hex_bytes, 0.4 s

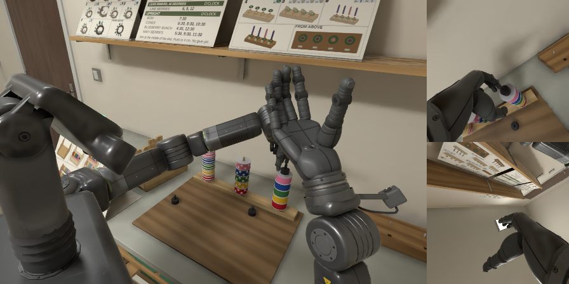R 147 72 362, -10 -99 2, -27 5 96, 96, tips 15 -12 123, 21 106 124, 4 106 125, -13 107 122, -28 104 102. L 253 451 773, 4 100 -2, -54 1 -84, 45, tips 15 -16 124, 23 -77 126, 6 -76 125, -10 -41 65, -22 -39 59. Base. Camera 692, 1 43 90, 100 -2 0

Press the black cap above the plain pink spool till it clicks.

7FB7F48028008008000008008008008008008008008008008008008008008008007F280F89880080080087380080080080080080080080080080180C80B800800800800800800
